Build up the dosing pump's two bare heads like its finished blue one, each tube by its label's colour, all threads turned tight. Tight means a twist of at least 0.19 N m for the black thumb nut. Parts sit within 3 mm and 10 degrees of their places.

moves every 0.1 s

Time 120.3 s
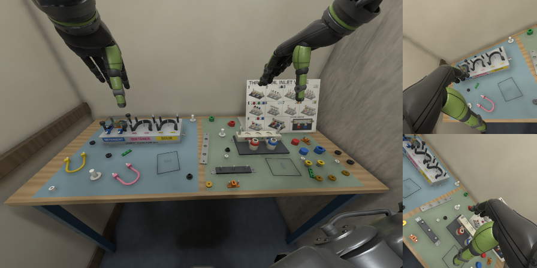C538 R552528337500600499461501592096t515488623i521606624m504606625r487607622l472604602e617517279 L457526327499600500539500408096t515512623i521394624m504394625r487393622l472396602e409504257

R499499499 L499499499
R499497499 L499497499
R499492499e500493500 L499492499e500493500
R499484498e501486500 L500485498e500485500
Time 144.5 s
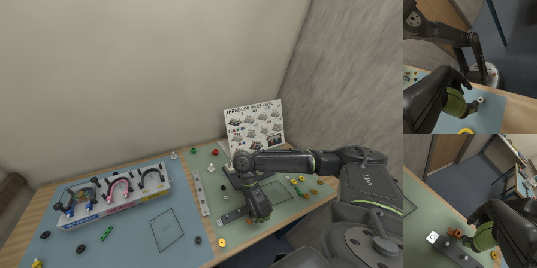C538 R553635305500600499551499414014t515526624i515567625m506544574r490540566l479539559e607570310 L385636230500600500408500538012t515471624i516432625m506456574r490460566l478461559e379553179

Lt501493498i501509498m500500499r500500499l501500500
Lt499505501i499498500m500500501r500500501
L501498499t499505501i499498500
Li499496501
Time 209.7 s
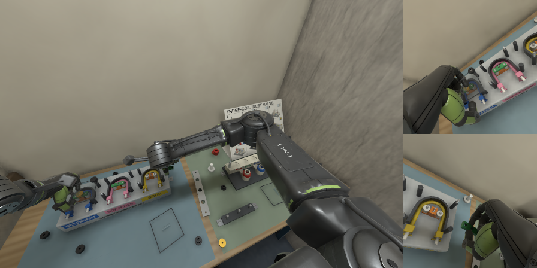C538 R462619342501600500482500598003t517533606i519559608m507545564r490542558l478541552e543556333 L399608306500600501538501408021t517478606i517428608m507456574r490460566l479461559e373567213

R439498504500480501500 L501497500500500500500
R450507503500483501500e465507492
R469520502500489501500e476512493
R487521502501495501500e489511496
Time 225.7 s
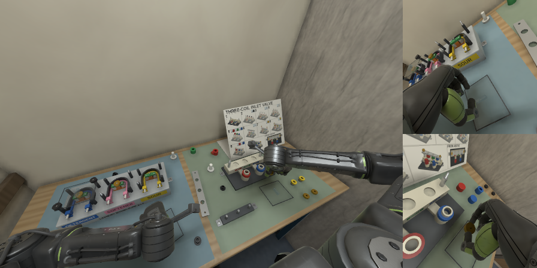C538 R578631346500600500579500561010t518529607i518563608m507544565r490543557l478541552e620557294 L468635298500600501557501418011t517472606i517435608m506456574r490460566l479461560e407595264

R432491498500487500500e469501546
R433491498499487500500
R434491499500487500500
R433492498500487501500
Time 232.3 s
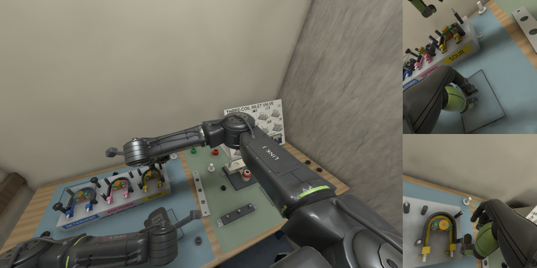C538 R458616342499600500510500600015t517526606i517568608m507543573r491540565l479539559e531555330 L469646298500600501557501418004t515464625i524446627m507445626r490460565l479461559e408599261

R569503495499517499500t500502499i500497499e548501509 L501489500t502481492i498508495m499507496r500500497l501500497
R568506495499516499500t500502500i500498500e548503506 L501479501t502481493i498510496m499509496r500500497
R568510494499516499500t500501499i500497499e547497503 L499471500499502500500r500500497l501499497
R567509494500517499500t500499500i500500501e547495500 L494464502499506500500i497511496r500500497
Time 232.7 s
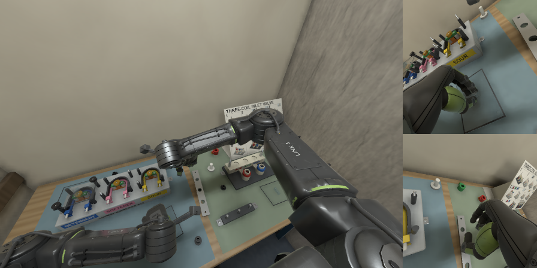C538 R486618340499600499533501594011t517529606i518565607m507543574r491540566l479539559e552554333 L469638298500600500556500417003t515463624i525445626m506444626r490460561l479461556e407595263

R568508494500517499500t500502499i500497499m500500499e549498496 L484460509500515500500
R567511493499517499500t501500501i500501501m500500501e551505492 L474462515500524500500r500499497l500500498
R567510494500517500500e553506487 L467461519500531500500
R566509494500516500500t500499501e554503483 L464464520500535500500
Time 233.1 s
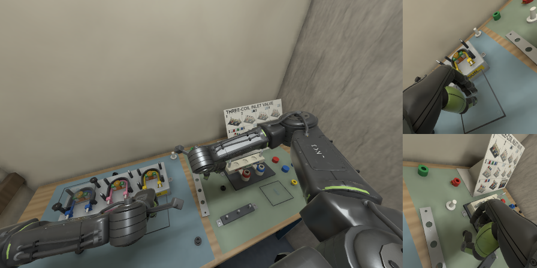C538 R515623339499600500556501583010t518529606i518565608m507543574r491540566l479539559e574556330 L459623304499600500527500404003t515463624i524445626m506445625r491459558l479460553e391579257

R566509494500516499500 L462471521500537500500r499499498l500499499
R565509494499516499500 L461479522500538499500e468470453
R559507495499515499500 L463487523501535499500e478472463
R551507496500513499500 L466496521501532499500r500499499l500499499
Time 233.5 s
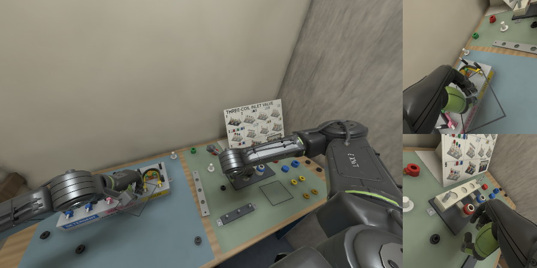C538 R543626338499600499573501568011t517528607i518566608m507543575r491540566l479539559e597556319 L443614314499600499474499404003t515463624i524445626m506445625r490459557l479459552e377565240

R548509496500512499500 L467501520500530500500
R547507496500511500500 L467500519501530500500
R547507495500511500500 L469499518501530500500
R550508495500512500500 L468499518501531500500
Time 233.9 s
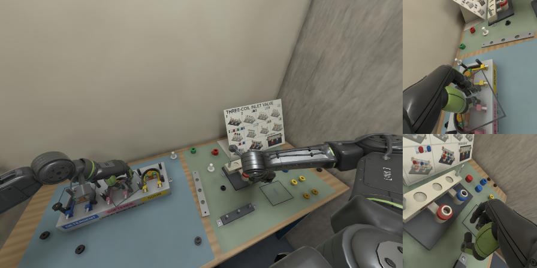C538 R563630336499600499584501554011t517528607i518566608m507543575r491540566l479539559e612557305 L429614322499600500435499424003t515463624i524445626m506445625r490458556l478458551e376563238

R555509495500514499500 L467499520500533500500e512513524
R554510495500514499500 L469501519500532500500e516513530
R547511496501512500500 L474506515501527500500e516508529
R534510497500508500500 L481507510501519500500e513502523
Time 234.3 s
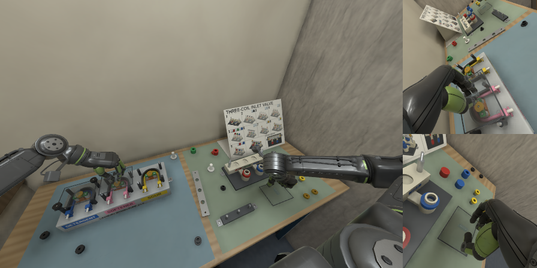C538 R585635335499600499593501537011t517528607i518566608m507543575r491540566l479539559e623557290 L416615330500600500408500460003t515463624i524445626m506445625r490458556l478458551e382567249

R516504498 L490504504500509500500e508501513
hold
R499498498
hold
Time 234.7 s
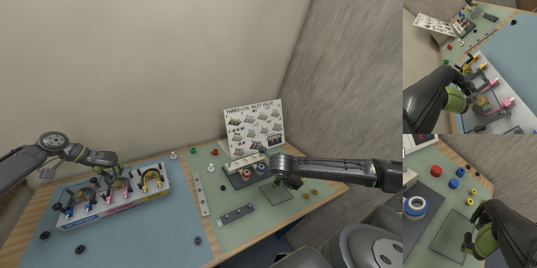C538 R590636335499600499594501534011t517528607i518566608m507543575r491540566l479539559e624557287 L413616331501600500405500468003t515463624i524445626m506445625r490458556l478458551e384567252

hold
hold
R499499499
hold
L499498498
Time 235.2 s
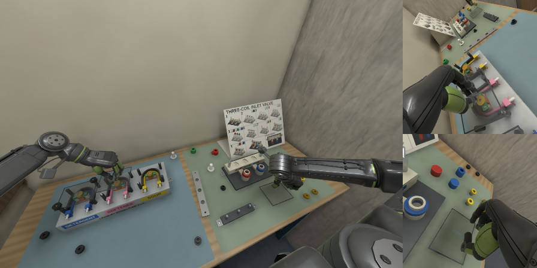C538 R590636335499600499594501534011t517528607i518566608m507543575r491540566l479539559e624557287 L413616331500600500405500468003t515463624i524445626m506445625r490458556l478458551e384567252

hold
R499498499
hold
Rt500498504i499503505m499500503
Rt501488513i500515514m499501518 Lt503482494r500499500
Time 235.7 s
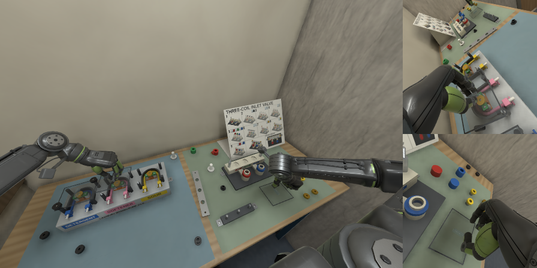C538 R589636335499600499594501534011t517528607i518566608m507543575r491540566l479539559e624557287 L413616331500600500405500468003t515463624i524445626m506445625r490458556l478458551e384567252

Rt501477517i500529516m498519540
Rt499469512i506530510m500550544
Rt500472504i505522502m501559529
Rt498483499i505509499m502542509
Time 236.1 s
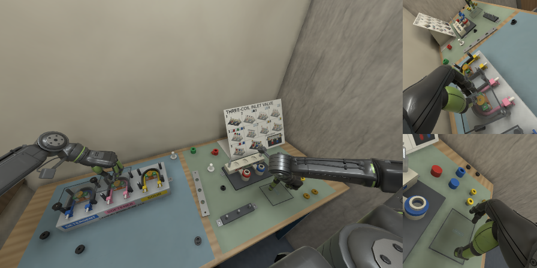C538 R589636335499600499594501534073t517500625i520600626m505576623r491540566l479539559e624557287 L413616331500600500405500468003t515463625i524445626m506445625r490457556l478458551e384567252

Rt498493498i503504499m501519500
hold
Rt499504501i501496501m500496500
Rt499516501i500488501m500488500 L499500498500496500500
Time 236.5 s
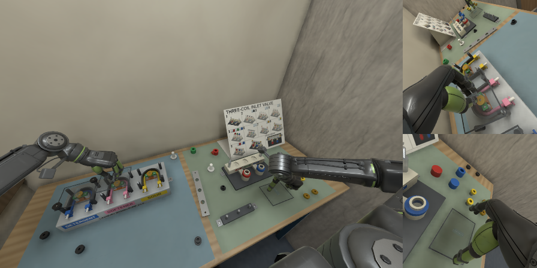C538 R589636335499600499594501534096t516489623i524603625m506605626r491540566l479539559e624557287 L413616331500600500405500468003t515463625i524445626m506445625r490457556l478458551e384567252

Ri500489500 L498500497500492500500
Rt500512500i500493499m500489500 L497502497501493500500
Rt500511500i500492499m500488500 L498503498
Rt500514500i500489500m500488500 L499504499
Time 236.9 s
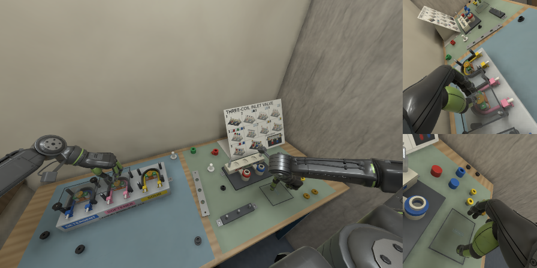C538 R589636335499600499594501534067t515507624i524590625m506589626r491540566l479539559e624557287 L413617331500600500408500460003t515463625i524445626m506445625r490457556l478458551e382568249

Rt500513500i500488500m500488500 L500504499
Rt500510500i500488500m500488500 L500503499
Rt500509500i500488500m500487500
Rt500509500i500488500m500488500
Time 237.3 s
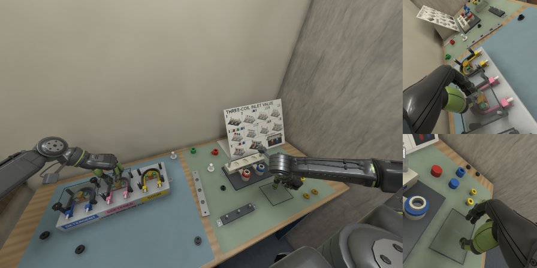C538 R589636335499600499594501534037t515522625i524574626m506573626r491540566l479539559e624557287 L413619331500600501408500460003t515463625i524445626m506445625r490457556l478458551e382569249

Rt500502499i500498499m500498499
Rt500502500i500496500m500497500
R500501499t500504499i500497500m500497499 L500500499
R500510499501501500500t501511498i499493499m500493498r500500498l500500498 L500505499
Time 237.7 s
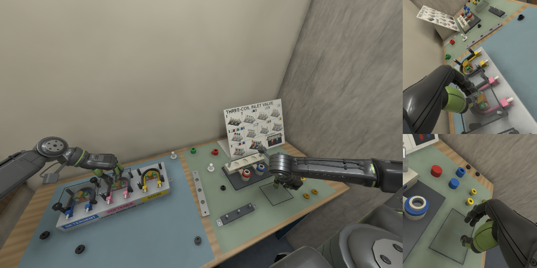C538 R589636335499600499594501534025t515527624i524567625m506567625r491540566l479539559e624557288 L413619331500600501408500460003t515463625i524445626m506445625r490457556l478458551e382569249

R500519499t500502500i500499500m500498500r499500500l501500500 L500509499t502487496i498508497m500506497
R500521499t500506499i500497499m500497499r500500499l500500499 L499506499t501496499i500502499m500502499
R500518499t500498500i500501500m500501500r500500501l500500501 L499500499500500500500t500501500i500499500m500499500
R499512499t500505499i500497499m500498499r500500499l500500499 Lt500503500i500497500m500496500
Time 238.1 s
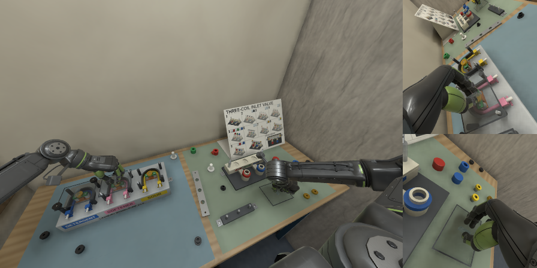C538 R589645335499600500594501533015t515533623i524564624m506563624r490540565l479539558e622558291 L413621331500600500408500460005t515464625i524444626m506444626r490457556l478458551e383570249

R500507499t500500501i500498501m500498501r500500501l500500501 L499495497500499500500t500505500i500494500m500495500
L494485494500494500500t500508499i500491499m500492499r500500503l500502504
Rt500500501i500498501m500497501 L487477490500486500500t500505500i500494500m500495500r500501504l500501503
Rt500503501i500495500m500496501r500500501 L475483481500474500500t500509500i500490500m500490500r500502507l501502506
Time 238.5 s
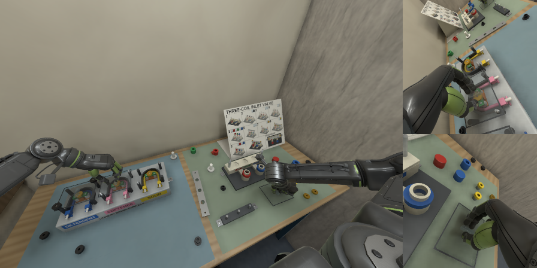C538 R590647335499600499594501533012t515534624i524561626m506560625r490540566l478539559e621558292 L410616329500600500413500451020t515471624i524436625m506436625r490457559l478460554e380567245

Ri500495500m500496500 L465493473500464500500t500506500m500493500e478488447
R499499498t500504500i500494500m500495500 L460499469500459500500r500500503l501501504
R499497498t500506500i500494500m500494500 L459499468501456500500r500500502
R500489499t500503499i500498499m500499499 L459499468500455499500
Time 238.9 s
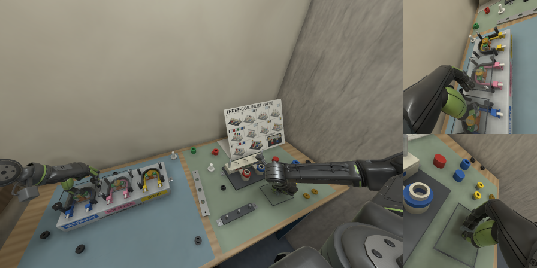C538 R590647335499600500594501533005t515536625i524556626m506556626r490540566l478539559e621558293 L394615317499600500455500411033t515477624i524429626m506429625r490459564l479461559e373563221

R499479500t500510496i499496498m500497497r500500499l501500499 L459499469500456499500l500500501
R496469500500497500500t501517494i498494497m499494496r500500497l501500497 L459499470500455500500r500501501
R488464500500492500500t502518493i498492497m499492496 L459500469500455500500
R468467501500480500500r500500497l501500497 L459505469500456500500
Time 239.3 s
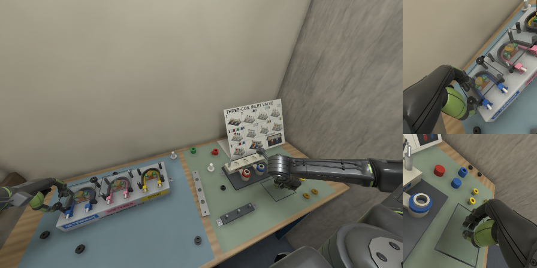C538 R587635335499600500592501538003t515538624i524556626m506556625r490540564l479539557e623557288 L376615304500600500519500402033t515477624i524429626m506429625r490460566l479461560e372559204

R449473503500468500500i498491497m500491496r500500497 L460513471500457500500
R439478504501462500500r500500497l500500498 L464528475500462500500
R436482504500460500500r500500497l500500498 L470540479500468500500
R436486504500459500500e482497529 L478543484500476500500
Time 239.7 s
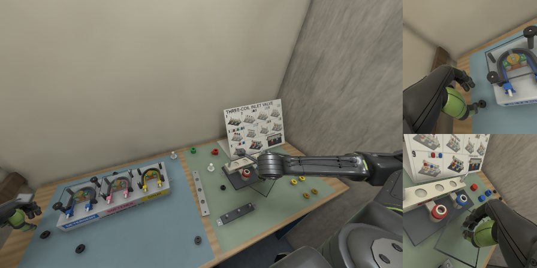C538 R563625337500600500561500580003t515538624i523556626m507556625r491540560l479539554e619557296 L361626293500600501569501428033t515477624i524429626m506429625r490460566l479461560e373561199

R435488504500458500500m499492496r500501497l500501498 L486536489500484500500
R436490504500458500500 L494520494500492500500
R435491504500458501500
R436490503500459501500i499491496r499501499l500501499 L501499499
